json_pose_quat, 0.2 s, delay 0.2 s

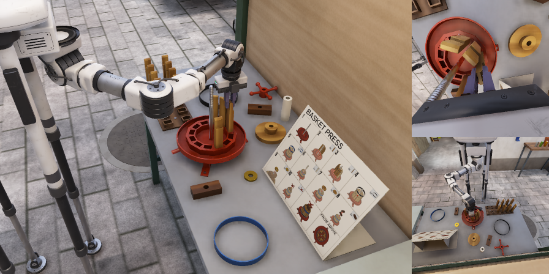R 779 -87 942, 0 1 -100, 100 1 0, 11. Base. Camera 292 -1204 1798, 25 72 -64, 94 -34 -1
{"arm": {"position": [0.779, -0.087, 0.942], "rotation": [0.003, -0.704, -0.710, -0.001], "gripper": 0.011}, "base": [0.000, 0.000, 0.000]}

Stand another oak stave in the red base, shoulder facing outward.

{"arm": {"position": [0.779, -0.087, 0.933], "gripper": 0.000}}
